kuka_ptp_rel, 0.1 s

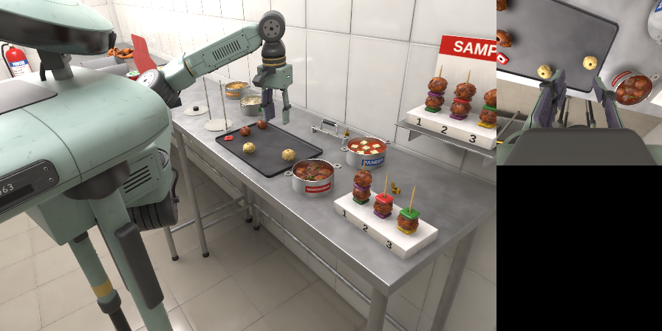R joints -51 111 65 97 65 110 124, 675 -21 144, 0 0 -100, 0 -100 0, 47. Torso joints 589. Base. Camera -47 -569 536, 62 59 -52, 64 -76 -10

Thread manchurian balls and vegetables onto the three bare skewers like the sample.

PTP_REL {A1 -2.32, A2 0.11, A3 1.70, A4 -1.21, A5 0.44, A6 -0.95, A7 2.51}
SET_torso({t1 0.8})
